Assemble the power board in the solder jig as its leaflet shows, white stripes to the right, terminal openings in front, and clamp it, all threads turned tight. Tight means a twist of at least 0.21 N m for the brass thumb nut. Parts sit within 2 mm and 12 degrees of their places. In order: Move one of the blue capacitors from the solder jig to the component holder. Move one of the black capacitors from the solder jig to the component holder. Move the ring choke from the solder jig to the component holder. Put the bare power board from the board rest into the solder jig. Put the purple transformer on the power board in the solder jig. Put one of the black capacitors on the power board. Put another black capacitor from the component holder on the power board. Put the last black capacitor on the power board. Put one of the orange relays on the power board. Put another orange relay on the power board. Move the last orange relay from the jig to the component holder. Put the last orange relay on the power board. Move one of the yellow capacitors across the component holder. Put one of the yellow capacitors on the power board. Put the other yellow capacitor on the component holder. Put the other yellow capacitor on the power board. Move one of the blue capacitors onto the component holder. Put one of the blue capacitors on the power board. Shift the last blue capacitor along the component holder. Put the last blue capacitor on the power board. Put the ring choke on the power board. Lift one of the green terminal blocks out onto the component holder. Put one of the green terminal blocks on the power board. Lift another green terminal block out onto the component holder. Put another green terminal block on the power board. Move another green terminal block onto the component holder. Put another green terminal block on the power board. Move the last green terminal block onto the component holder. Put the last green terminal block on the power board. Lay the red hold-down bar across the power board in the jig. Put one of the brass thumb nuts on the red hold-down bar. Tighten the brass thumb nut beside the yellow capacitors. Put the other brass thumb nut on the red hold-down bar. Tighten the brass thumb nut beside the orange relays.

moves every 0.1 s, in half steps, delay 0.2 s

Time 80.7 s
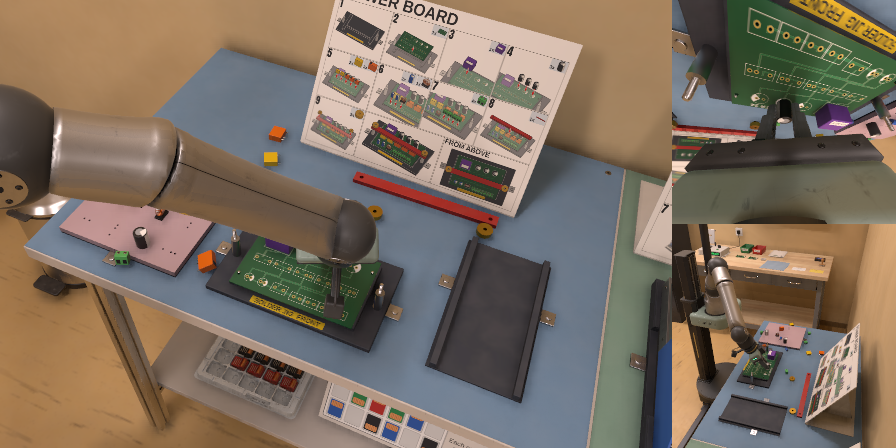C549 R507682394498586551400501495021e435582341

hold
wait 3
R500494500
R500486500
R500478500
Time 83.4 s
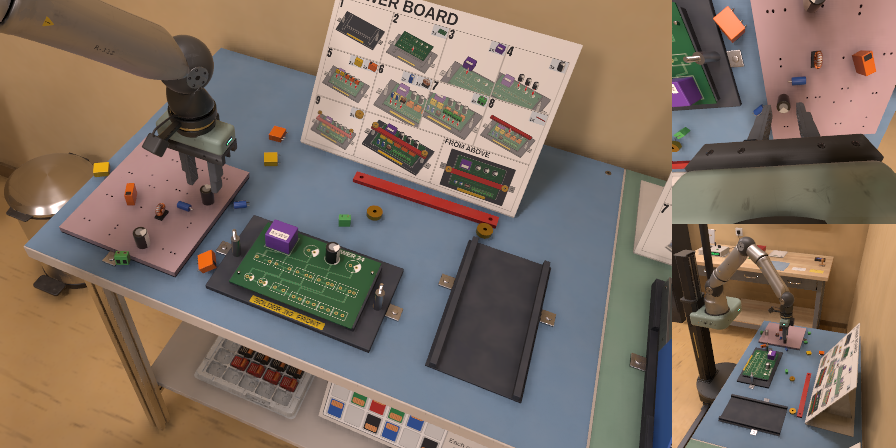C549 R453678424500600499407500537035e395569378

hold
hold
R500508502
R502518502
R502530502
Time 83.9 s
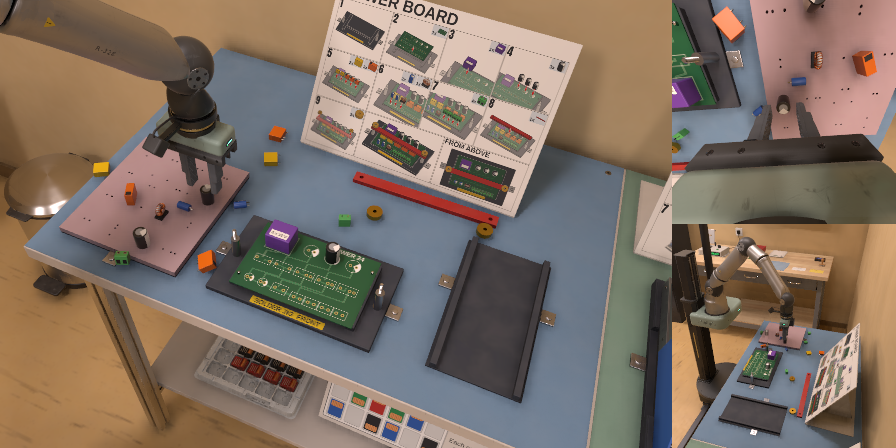C549 R453678424500600500407500537035e395569378

R502534500
R500526500
R500516500
R500506500502500500500
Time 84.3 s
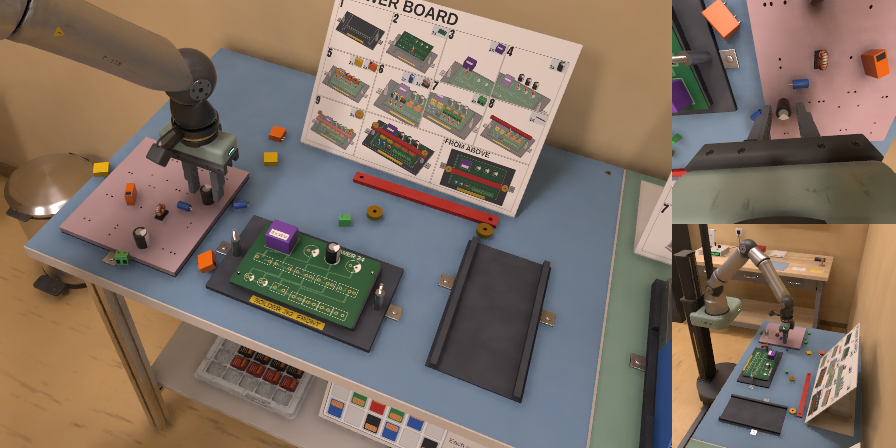C549 R454685425500600499407500537035e397572380

hold
hold
hold
R500500500500500500465
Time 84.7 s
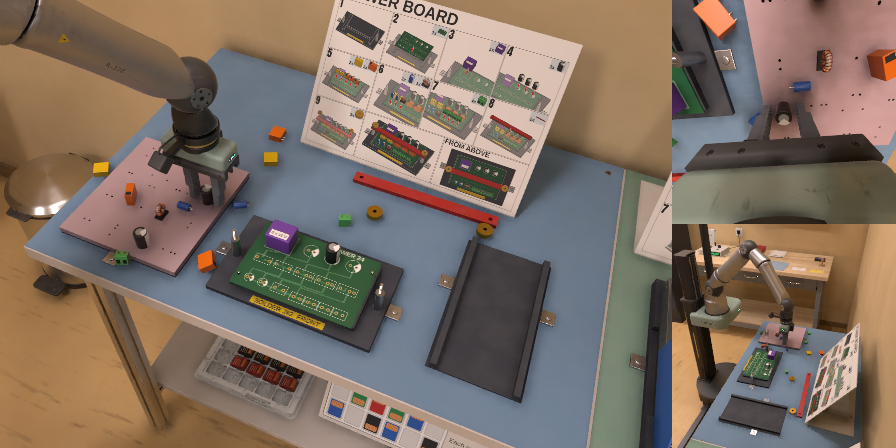C549 R454686425500600500407500537035e397572380

hold
hold
hold
hold
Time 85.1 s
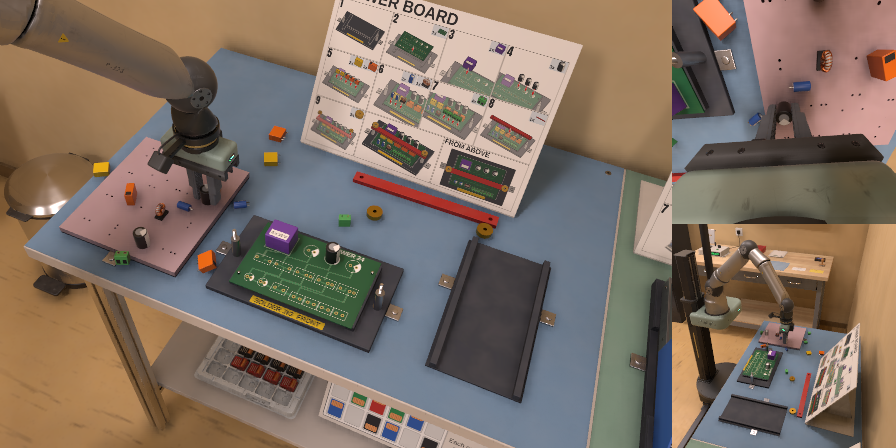C549 R454686425500600500407500537021e397572380

hold
R500494500
R500488500
R502478500500504500500
R506470498500510500500
R513460493500516500500
R521450487498524500500
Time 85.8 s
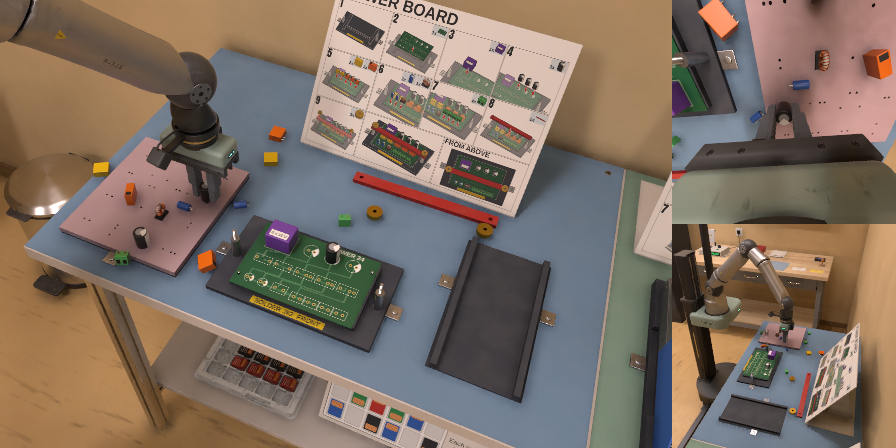C549 R454682425500600500408500539021e396570379

R542440477498538500500
R565438467500550500500
R586446454500558500500
R600460445500564500500
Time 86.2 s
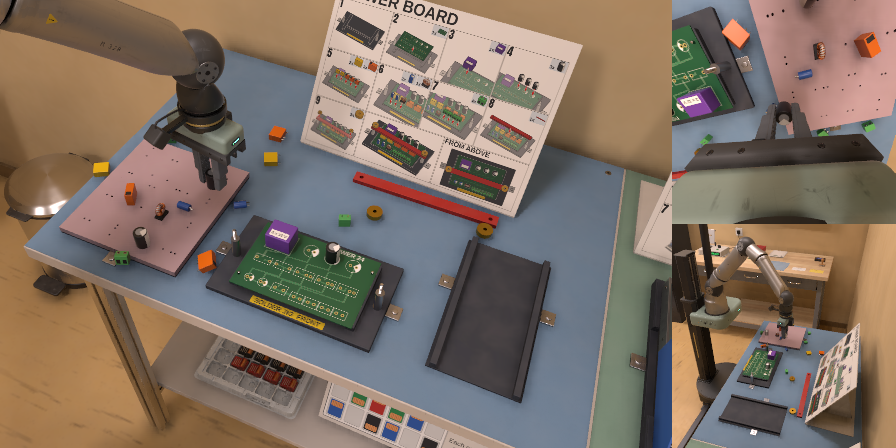C549 R459672422500600500417501556021e395568377

R609478442500568500500
R611490440500568500500e558544508
R611506442500568498500
R609520442500568498500
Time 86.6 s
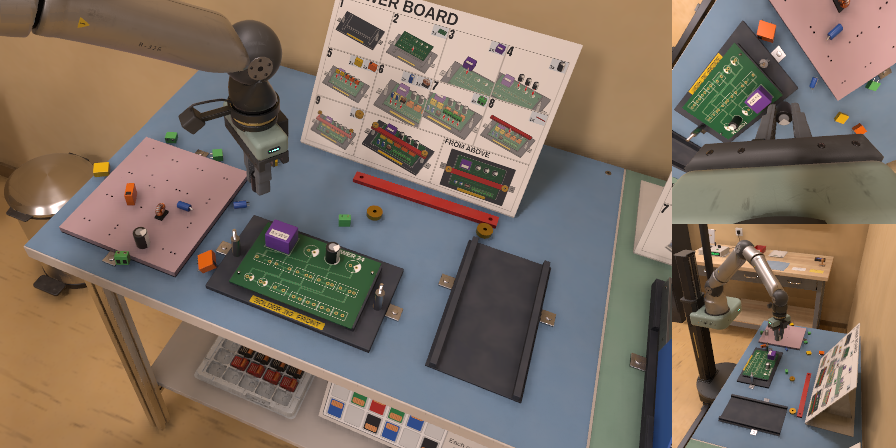C549 R480663410500600500453500588021e404572375

R602536445500566498500
R590548452500560498500
R565554465500548498500
R542554477500536498500
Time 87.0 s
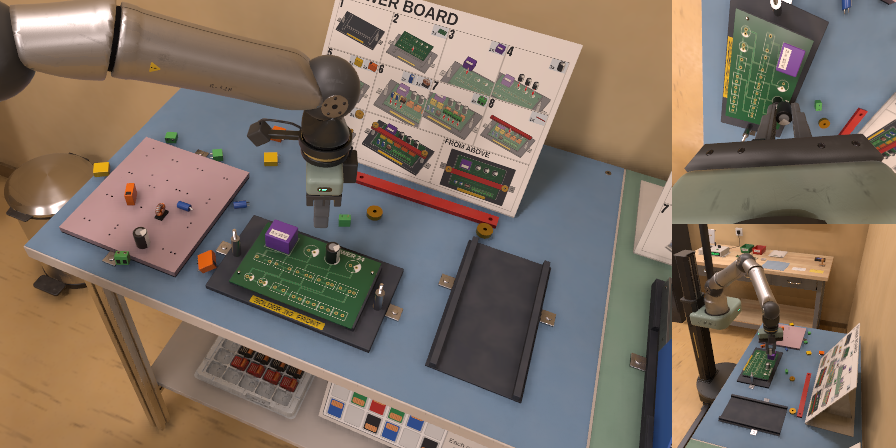C549 R504667397500600499503501600021e419585376

R521544489500524498500
R510534495500516498500
R504522498500508500500
R502516500500504500500
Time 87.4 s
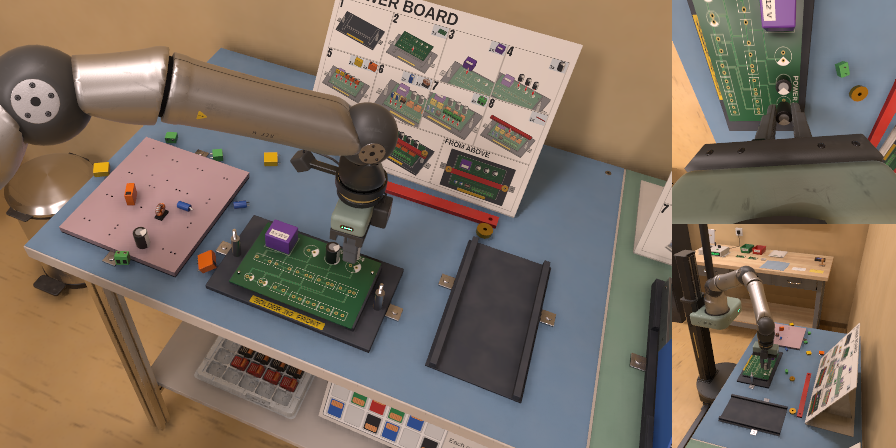C549 R515678392500600499532501595021e429596375

R500508500
hold
hold
hold
